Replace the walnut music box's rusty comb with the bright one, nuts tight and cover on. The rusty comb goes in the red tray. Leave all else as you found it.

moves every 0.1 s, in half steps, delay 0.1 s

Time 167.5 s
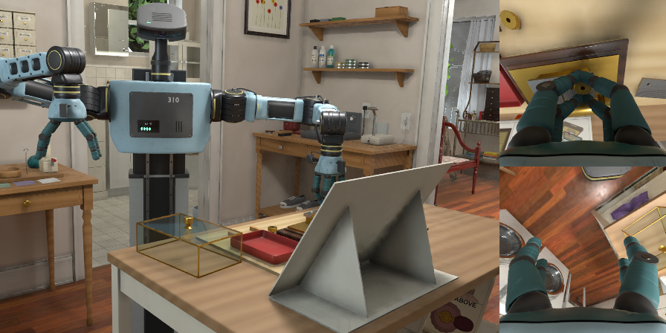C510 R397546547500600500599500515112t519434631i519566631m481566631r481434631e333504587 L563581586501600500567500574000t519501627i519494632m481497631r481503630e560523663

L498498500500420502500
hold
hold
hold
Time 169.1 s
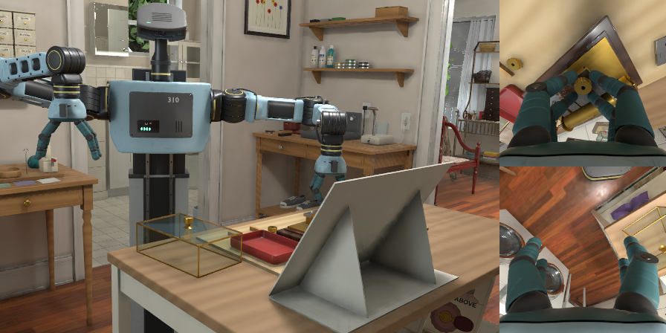C510 R397546546500600500599500515112t519434631i519566631m481566631r481434631e333504587 L563581586500600499599500489015t519516631i519484631m481484631r481516631e560524663

L498500502500646498500
L498498502500646498500
L498498502500644498500
L498498500500644498500
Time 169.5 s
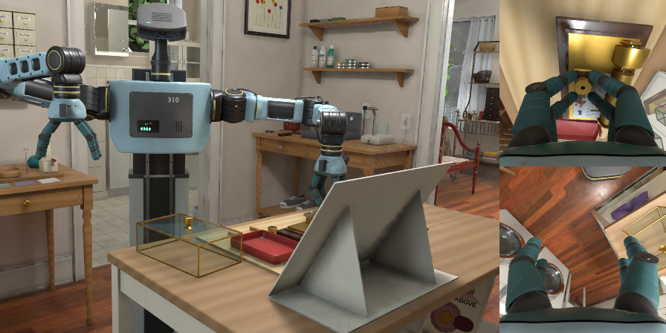C510 R397546546500600500599500515112t519434631i519566631m481566631r481434631e333504587 L563581586500600500568500427015t519516631i519484631m481484631r481516631e560524663

L498498502500644498500
L498500502500644500500
L498498502500646500500e501496496
L500498502500646500500
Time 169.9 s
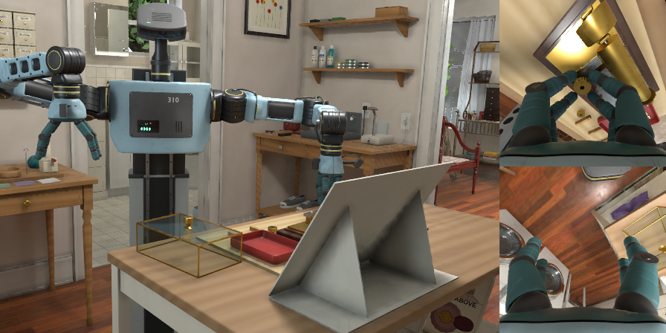C510 R397546546500600500599500515112t519434631i519566631m481566631r481434631e333504587 L563581586500600500495500400015t519516631i519484631m481484631r481516631e560524663

L500498500500646498500
L498498502500644498500
L498498502500644498500
L498498502500644500500
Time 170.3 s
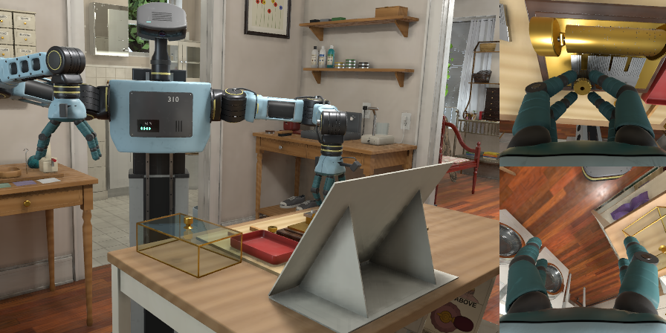C510 R397546546500600500599500515112t519434631i519566631m481566631r481434631e333504588 L563581586500600500425500434015t519516631i519484631m481484631r481516631e560524662

L498498502500644500500
L498500502500644500500
L498500502500646500500
L498498500500646500500
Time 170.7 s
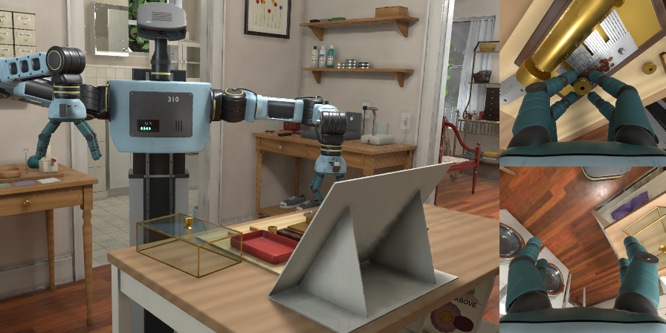C510 R397546546500600500599500515112t519434631i519566631m481566631r481434631e333504588 L563581586500600500400500508015t519516631i519484631m481484631r481516631e560524663

L498498500500646500500
L498498500500644498500
L498500502500636498500
L498498502500600498500
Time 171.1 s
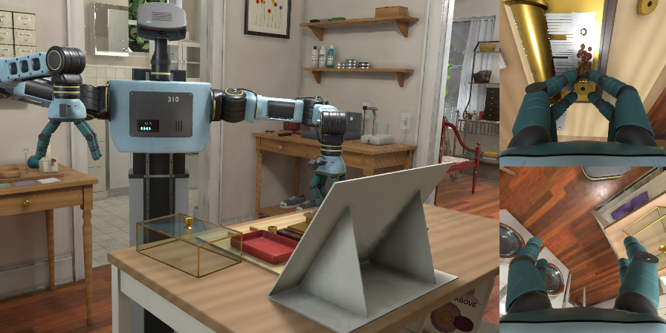C510 R397546546500600500599500515112t519434631i519566631m481566631r481434631e333504588 L563581585500600500437500577015t519516631i519484631m481484631r481516631e560524663

hold
L498498502500524500500
hold
hold
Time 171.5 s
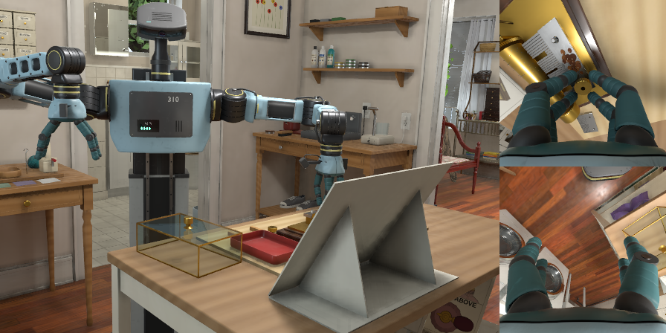C510 R397546546500600500599500515112t519434631i519566631m481566631r481434631e333504588 L563581586500600499476501597015t519516631i519484631m481484631r481516631e560524663

hold
hold
Lt500494500i500504500m500504500r500495500
hold
Lt500494500i500505500m500504500r500495500
